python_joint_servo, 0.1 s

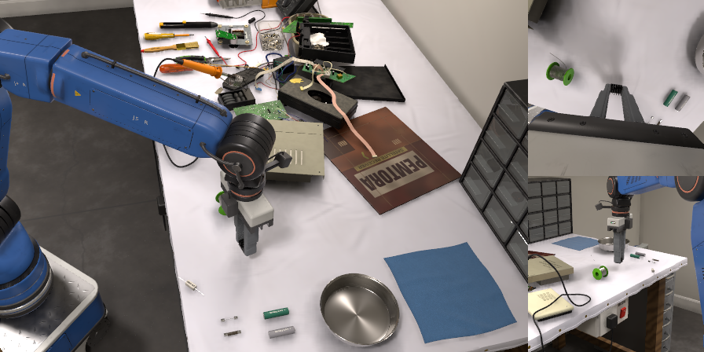R joints 75 16 87 1 76 -44, 458 -739 42, 1 -1 -100, -51 -86 0, 27. Camera -97 -1070 928, 60 33 -73, 51 -86 4
arm.servo_j([1.302, 0.284, 1.520, 0.011, 1.321, -0.765])
arm.gripper.move(0.027)

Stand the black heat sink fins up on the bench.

arm.servo_j([1.307, 0.281, 1.565, 0.007, 1.287, -0.791])
arm.gripper.move(0.000)
